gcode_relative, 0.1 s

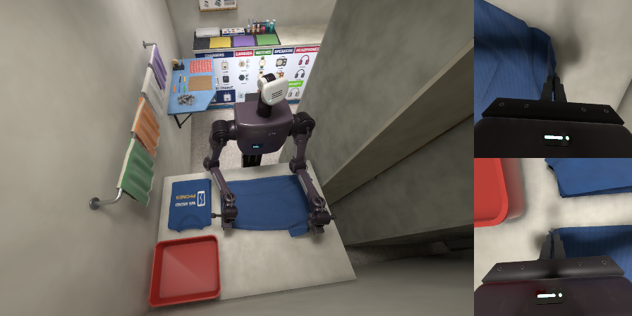R 464 -277 53, 12 -26 -96, -99 0 -12, 4. L 550 248 103, 6 9 -99, 100 -1 6, 3. Base. Camera 682 -200 1212, -52 5 -85, 12 99 -2

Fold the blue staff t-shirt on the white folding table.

T1 G91 G1 X-4.0 Y-0.2 Z2.8 A-0.2 B-1.0 C0.0 S5.3
T2 G91 G1 X-13.8 Y0.2 Z7.7 A0.0 B-0.4 C-0.1 S2.8
